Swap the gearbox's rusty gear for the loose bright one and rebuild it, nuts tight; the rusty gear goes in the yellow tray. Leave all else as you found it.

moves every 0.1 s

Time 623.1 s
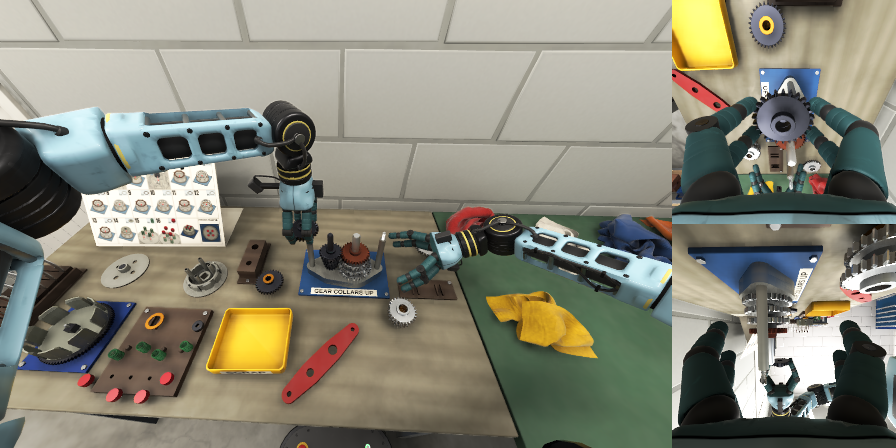C546 R537617334409541504496499400112t519434631i519566631m481566631r481434631e616568267 L476595340500600501506499600052t519533631i519465631m481465631r481533631e414534294 E498545

R500497517502501524500e488519516 L444532484e455511481
R500497517502501523500 L455547487
R500497515502501521500 L463556489
R499498510501501515500 L469560491
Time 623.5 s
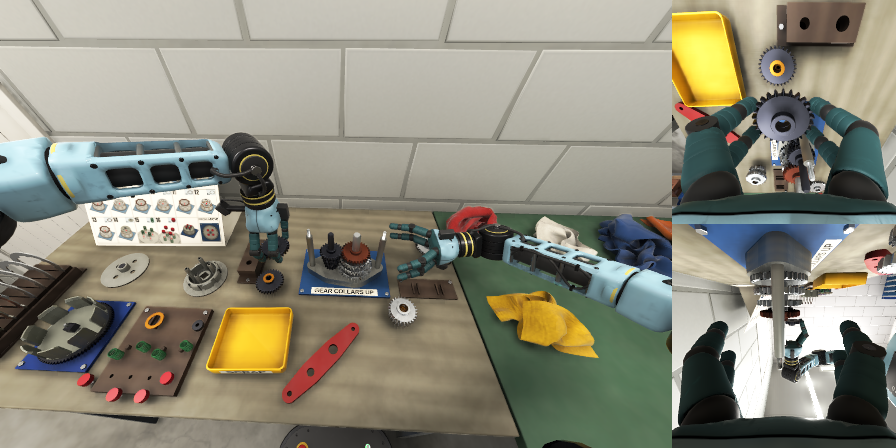C546 R537615340401516505495500400112t519434631i519566631m481566631r481434631e613574272 L460608336500600500506500600052t519533631i519465631m481465631r481533631e401538289 E498545

L473560492
R499499500 L480552493
L487543494
R500499498 L493533496
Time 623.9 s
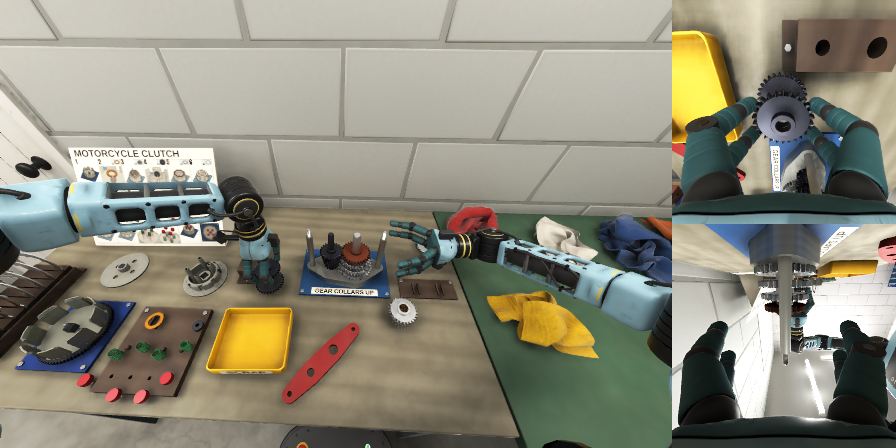C546 R537615342401509506494500400112t519434631i519566631m481566631r481434631e612576273 L453626334500600500506500600052t519533631i519465631m481465631r481533631e397546288 E498545

L497524498
L499514499
L500506499
hold
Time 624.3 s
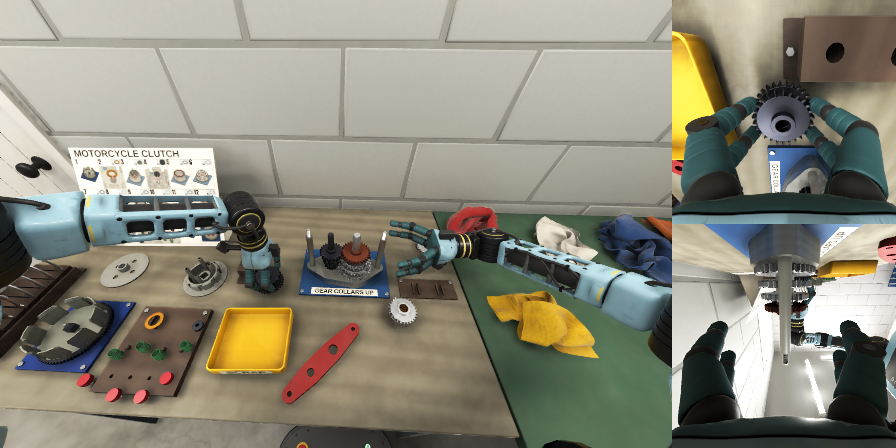C546 R537615342401509506494500400112t519434631i519566631m481566631r481434631e611576272 L452633334500600500506500600052t519533631i519465631m481465631r481533631e397549289 E498545

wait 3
Lt500495499i500509499m500508499r500492499
L499498499t500501500i500501500m500501500r500501500
Lt500502500i500498500m500498500r500502500
L500496499t500504500i500496500m500496500r500504500
L500487499t500510500i500490500m500489500r500510500e502492500
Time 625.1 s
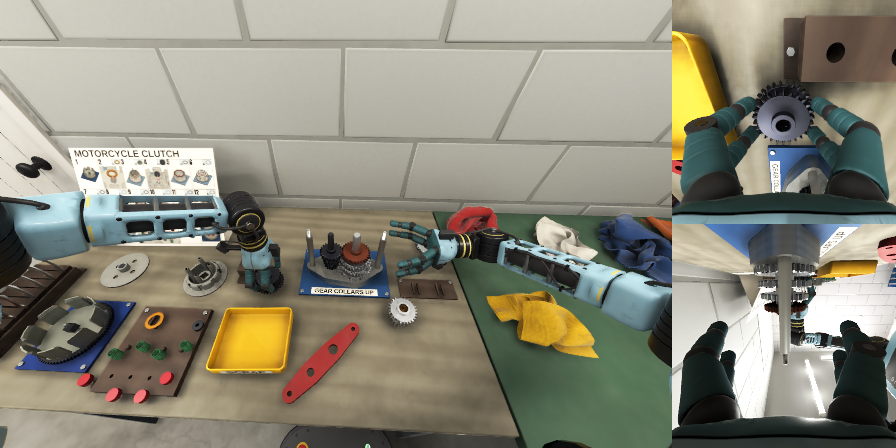C546 R537615342401509506494500400112t519434631i519566631m481566631r481434631e611576273 L452633334500600500506500600057t519536631i519463631m481463631r481536631e397549289 E498545

L502476499t500514500i500486500m500486500r500513500
L507460500t500509500i500491500m500491500r500510500
L514447501i500496500m500497500r500505500
L520439503
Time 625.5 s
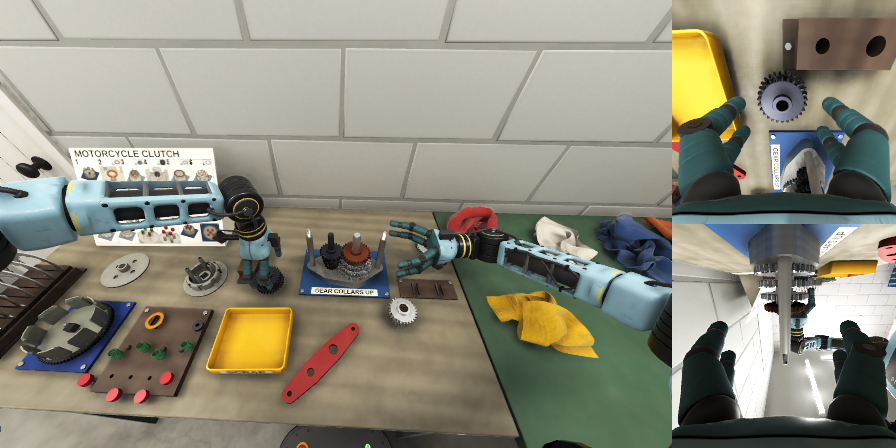C546 R537615342401509506494500400112t519434631i519566631m481566631r481434631e611576273 L454622334500600500506500600079t519547631i519452631m481452631r481547631e397544288 E498545

L525436503i500501500
L531438504
L538442505
L548457507e541481515
